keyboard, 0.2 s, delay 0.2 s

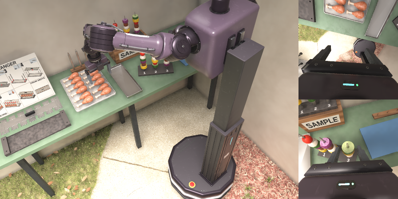R 47 1069 1338, -25 71 66, 93 0 36, 55. L -331 952 1000, 0 100 0, 78 0 63, 110. Base. Camera 1245, -5 76 65, 100 7 0

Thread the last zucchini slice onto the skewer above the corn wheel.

R> d15 r6 s40
